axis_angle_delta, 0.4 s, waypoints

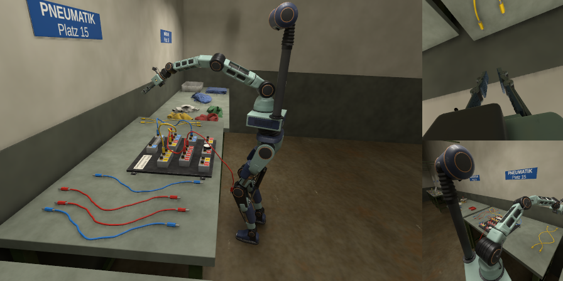R 893 161 1104, 75 15 -64, -21 98 -1, 28. Base. Camera -235 1584 1445, 35 -86 -38, -92 -39 4

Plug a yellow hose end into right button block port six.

position: -0.1 0.1 0.0; rotation: -0.75 -0.57 -0.32 0.1
base: 0.3 -1.2 0.0
